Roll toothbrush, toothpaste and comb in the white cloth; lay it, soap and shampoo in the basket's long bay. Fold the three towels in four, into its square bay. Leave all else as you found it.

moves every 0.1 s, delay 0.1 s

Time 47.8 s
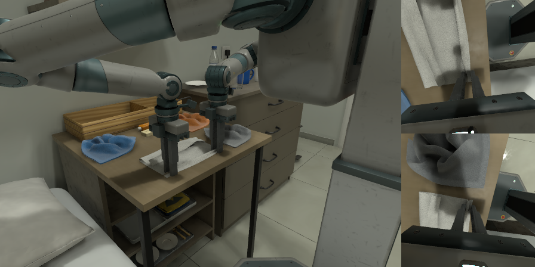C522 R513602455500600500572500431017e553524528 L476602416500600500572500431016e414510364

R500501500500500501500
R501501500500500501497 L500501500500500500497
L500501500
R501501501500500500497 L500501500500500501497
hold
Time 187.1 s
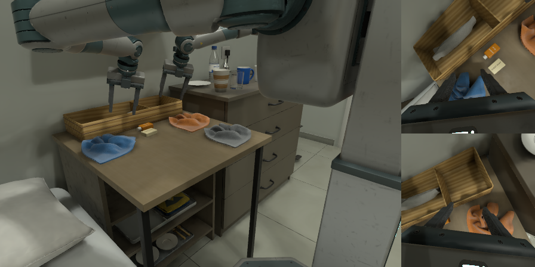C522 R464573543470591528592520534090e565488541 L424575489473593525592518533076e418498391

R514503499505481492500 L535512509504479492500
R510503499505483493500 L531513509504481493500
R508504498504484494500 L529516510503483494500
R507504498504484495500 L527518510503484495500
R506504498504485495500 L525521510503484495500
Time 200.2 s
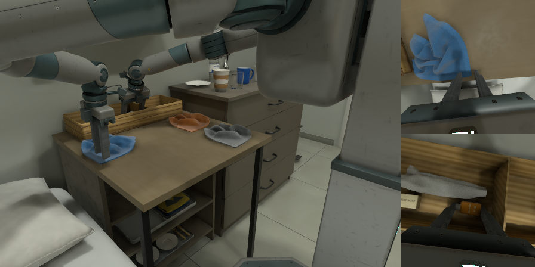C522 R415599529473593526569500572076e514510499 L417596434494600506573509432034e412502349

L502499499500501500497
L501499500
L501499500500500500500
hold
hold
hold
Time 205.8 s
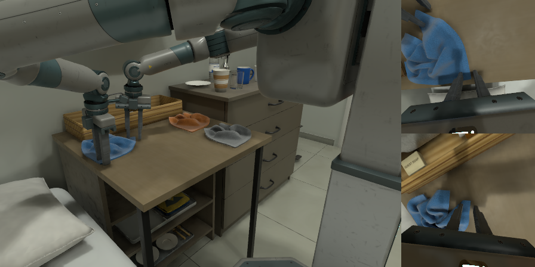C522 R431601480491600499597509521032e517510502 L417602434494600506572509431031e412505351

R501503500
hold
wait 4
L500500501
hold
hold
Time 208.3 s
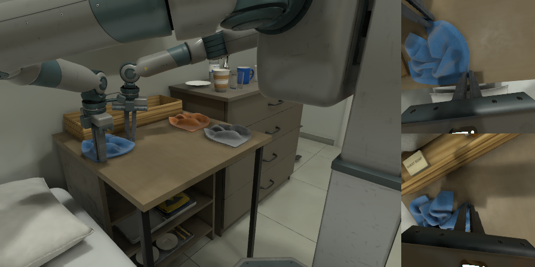C522 R427601479491600498597509521005e514511498 L415602437494600506572509431008e412505353

R501500499500500500497
hold
hold
R506495500500506501500 L501495500500500501497
R511489501501512502500 L502489499501500502500
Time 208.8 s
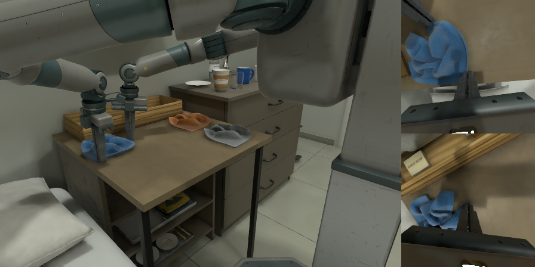C522 R427601479491600499597509521003e514511498 L414602437494600506572509431003e412505353

R515483501501517502506 L503482499502500503500
R517478502502518502500 L504478500502500503506
R519475500501518502500 L505475500502500502500
R519473501502518503500 L504473501502500502500e498486497
R521471501501518504500 L505471501503500503500
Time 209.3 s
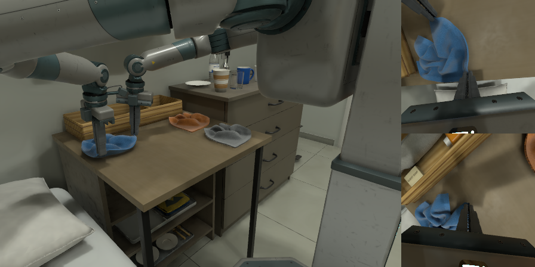C522 R434593480488599504599512496003e519505507 L415594437491599509572513432004e412502350

R522469501502518504500e513477520 L506468501503500504500
R525465501502518505500 L508464501503500504500
R527462499502518505500 L509461502504500504500
R528459499502518506500 L510458503504500504500
R527458499502519505500 L510457503504500504500
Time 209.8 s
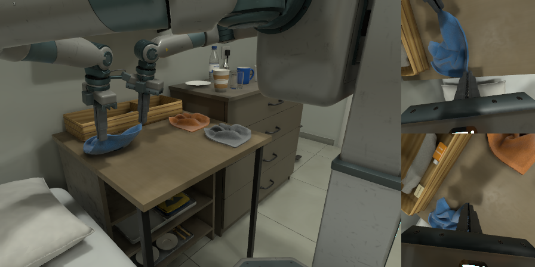C522 R442580480483598510595519474003e525497515 L418581437486598514571520432004e411496347

R526457499503519505500 L510457504504500504500
R524458499502518505500 L509458504504500505500
R521459499502515506500 L509459503504500505500
R519460499502512505500 L508460503504500504500
R517461499502509505500 L508460503504500504500e499482499
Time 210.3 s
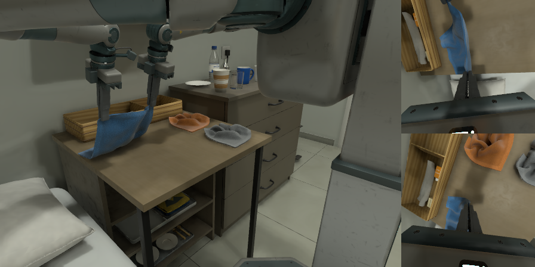C522 R452563479478596518583528453003e531486521 L421564439479596520569528434003e411490345

R516461499502508505500e506486504 L507461503504500504500e500481500
R515462499502508505500e508477505 L507461503504500504500
R514462500502508505500 L507461503503500504500
R513461500502508506500 L507461504503500504500
R512462499502508506500 L506462504504500504500
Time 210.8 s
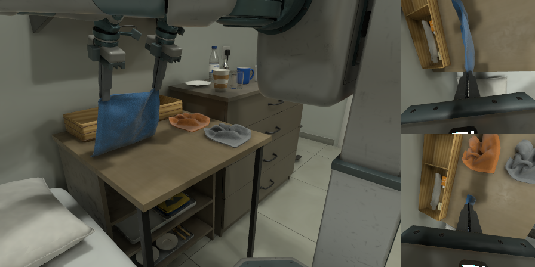C522 R458547479473593524575536444003e534476524 L423548440475594525568535435003e411482344

R511463499502508506500 L506463504504500504500
R509464499502508505500 L505464503504500504500
R506474499 L504474502
L503485501
hold
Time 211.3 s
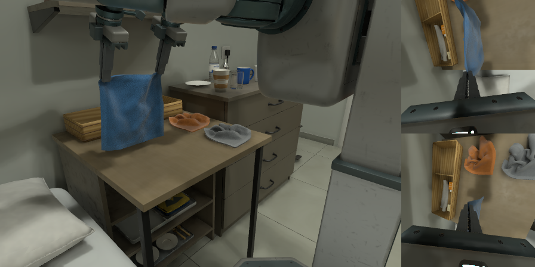C522 R461534479470591529566542438003e536467524 L425534441470591529566542437003e411475344

hold
hold
hold
hold
R502499500
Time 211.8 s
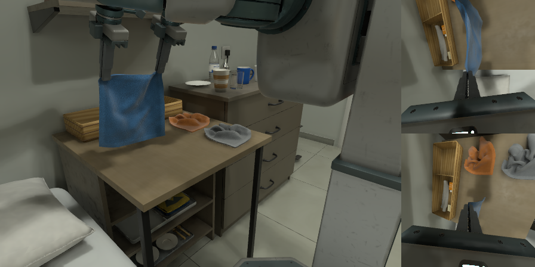C522 R461534479470591529566542438003e536467524 L425534441470591529566542437003e411475344

L502499500
hold
hold
hold
hold
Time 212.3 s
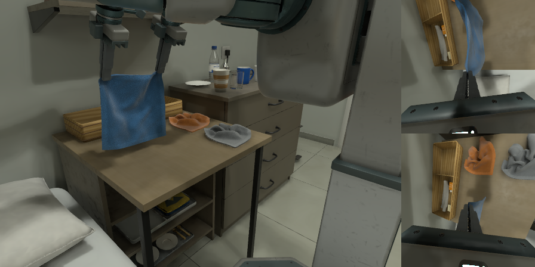C522 R461534479470591529566542438003e536467524 L425534441470591529566542437003e411475344

hold
hold
hold
hold
hold
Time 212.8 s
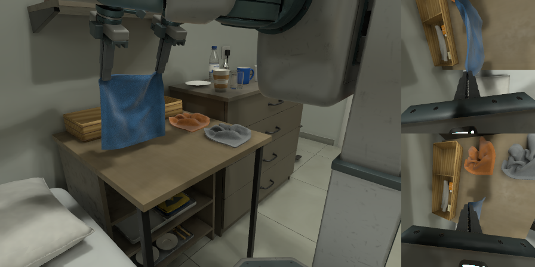C522 R461534479470591529566542438003e536467524 L425534441470591529566542437003e411475344

hold
hold
hold
hold
hold
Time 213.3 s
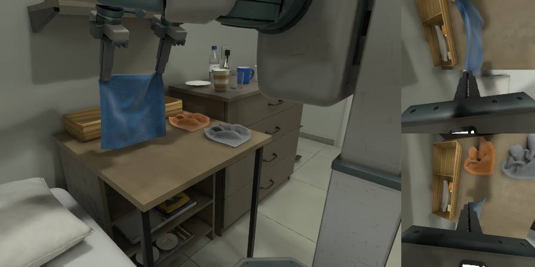C522 R461534479470591529566542438003e536467524 L425534441470591529566542437003e411475344

hold
hold
hold
hold
hold
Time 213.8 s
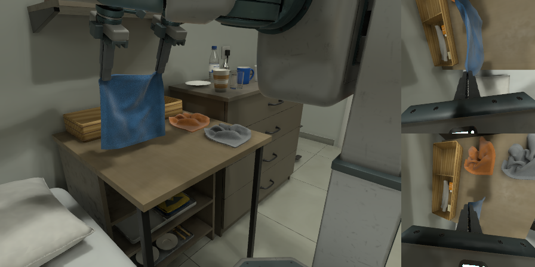C522 R461534479470591529566542438003e536467524 L425534441470591529566542437003e411475344

hold
hold
hold
hold
hold
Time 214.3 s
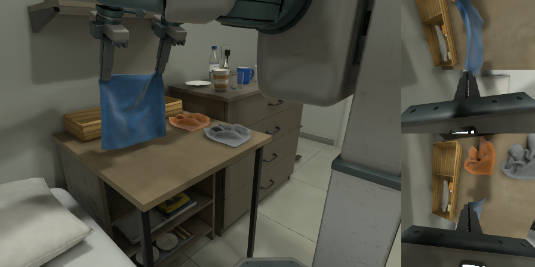C522 R461534479470591529566542438003e536467524 L425534441470591529566542437003e411475344

hold
R501502507 L500502505
R501505513 L498505510
R502509517 L498508512
R504511516 L499510511
R504513511 L501512508501500501500
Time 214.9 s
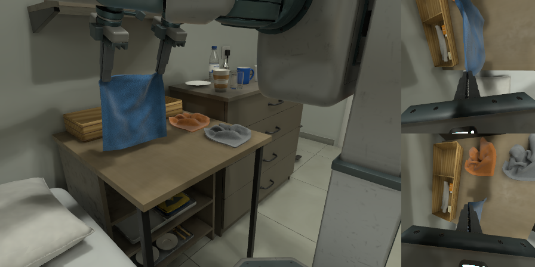C522 R461536483470591529566542438003e539469526 L424536444470591529566542437003e411476347

R505514506 L502513504
R507515499 L506515498
R511516494500501500500 L510517493499500500500
R515518488499501500500 L515519487499500499500
R519521484499500499500 L519520483
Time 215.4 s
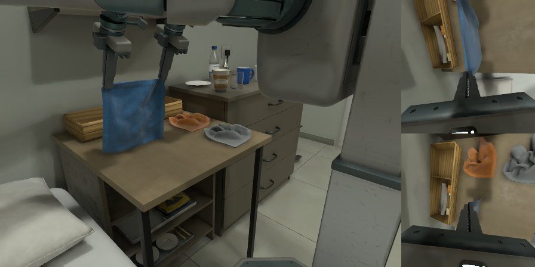C522 R463542484470591529566542438003e540473528 L426542444470591529566542437003e411480348

R521522481498500498500 L521522481498500498500e500508494
R521523481498500498500e495513497 L521522481
R521523480498500498500 L521523481497500498500
R522524481498500498500 L521523481498500498500
R522525480498500498500 L522524481498500498500
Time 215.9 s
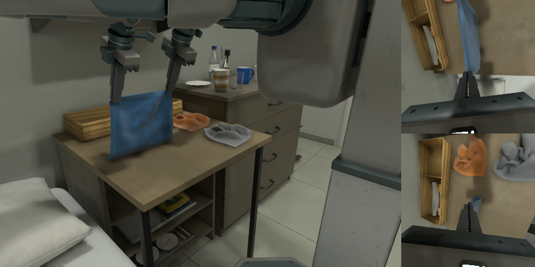C522 R471552476472592527567539437003e538479527 L434552437472592527567539436003e411484345

R522525481497500497500 L522525480498500498500
R521525481497500497500 L521524481497500498500
R520524482497500497500 L520525481497500497500
R520524482497500497500 L520524483497500497500
R520524483 L520524483497500497500
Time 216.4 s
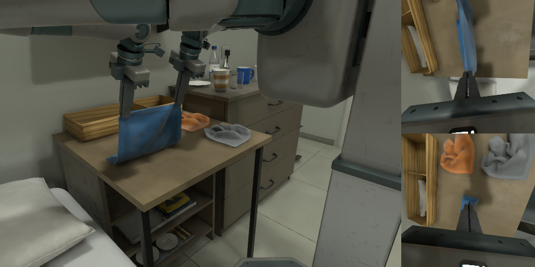C522 R479562468475594523568534435003e536487526 L442562429475594524568535435003e411490344

R520524483498500497500 L519524483497500497500
R519524483497500497500 L519524483497500497500
R519525483497500497500 L519524483497499497500
R517523484497500498500 L518523484498500497500
R513516489 L513516489498500498500
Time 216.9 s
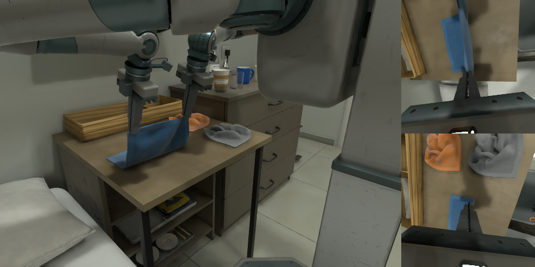C522 R487573461479596520570529434003e534496524 L449573422479596520569529434003e412497343

R508508494499500499500
R504502498 L503502498
hold
hold
hold
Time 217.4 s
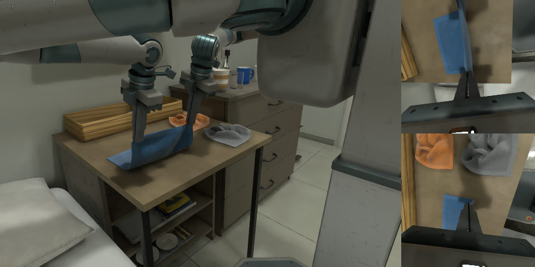C522 R489576459480596519570527434003e534498524 L452576420480596519570527434003e412499343

R493499505497501497500 L493499505497500497500
R484499510494501493500 L484498509493500493500
R476499515491500490500e508493507 L476498514490500490500
R474499516489500489500e506494505 L474498516490500489500
R473501517488500490500 L474501518490500489500
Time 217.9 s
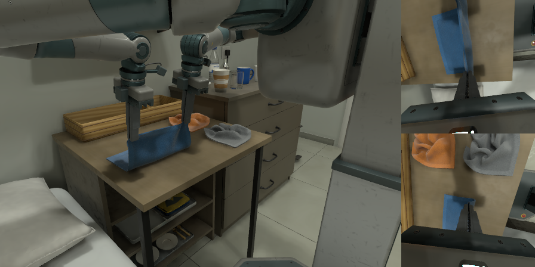C522 R484576462488599512571517432003e535497525 L446576423488599511571516432003e411496343

R473505518488500490500 L474505519490500489500
R474510519488500489500 L474510520489500489500
R474515520489500489500 L474514520489500489500
R475519520489500489500 L475519520489500488500
R476522520489500489500 L477522519489500488500e502509539
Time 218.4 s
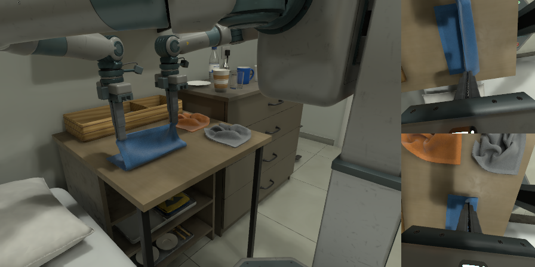C522 R471581471507600494572491431003e535500524 L434581432507600494572491431003e411495354

R480525518489500489500 L480524518489500489500e504513543
R483526517489500489500 L482525517489500490500
R487525513490500490500 L486524514490500491500
R490522511492500492500 L489522511492500492500
R492519508493500493500 L492520507493500493500
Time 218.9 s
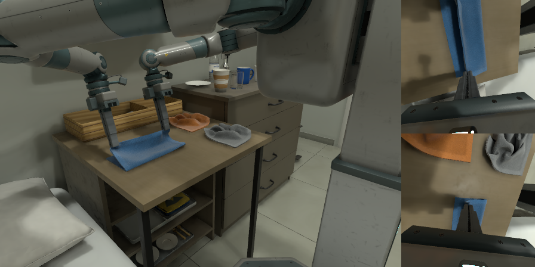C522 R463591478522595478569469434003e528509516 L426591438522595479569469434003e413502371

R494518506494500494500 L494518506493500493500
R496516505494500493500 L497516504493500493500
R498514503494500493500 L498514504494500494500
R500510502 L499509502496500496500
R501504501498500498500
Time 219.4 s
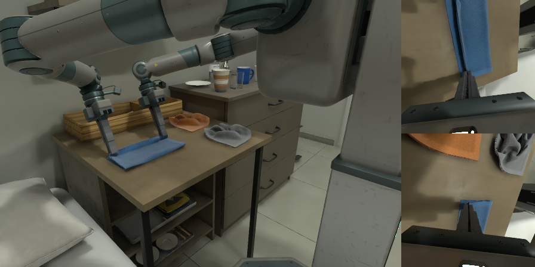C522 R461598480531590471565457438003e523514509 L424598440531591471566458437003e416507379

L501500500499500500500
hold
hold
hold
hold
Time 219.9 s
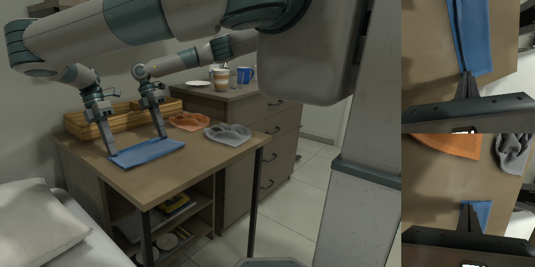C522 R461598480532590470565456438003e522515507 L424599440532590470565456438003e417508381

hold
hold
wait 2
R501498500500500500517 L500497500500500500517
R501496500500500500523 L500496500500500500523
R501494500 L500494500
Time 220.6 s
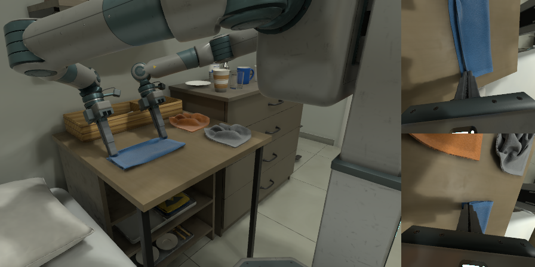C522 R461598480532590470565456438025e522515507 L424598440532590470565456438025e417508381

R500492501 L500492501
R500488503501498502500 L499488502501498502500
R499484504501496504504 L499484504502497504504
R499479507502495506500 L498480505502495506500
R499476508502495506500 L498477506502495506500e496483498
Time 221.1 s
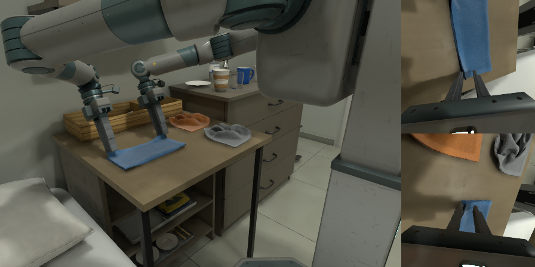C522 R460595481531591471567458439030e522513508 L423595441531591471567458439030e416506380

R500481506 L498482505
R501488504501498502500
hold
hold
hold
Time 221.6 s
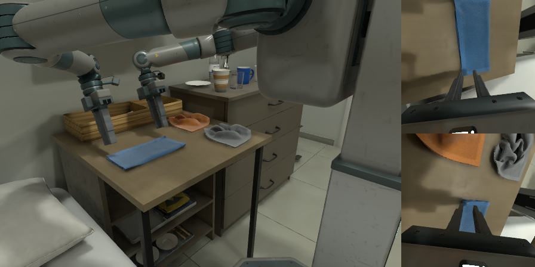C522 R460589483527593474572463441030e524509512 L422589443527593474572463441030e415501379

hold
R508494506500494503503 L507496503500493504500
R514490512500487506505 L512493507500487507503
R519486518500482509500 L516491510499482510500
R521485519500480510503 L519491512499480510500
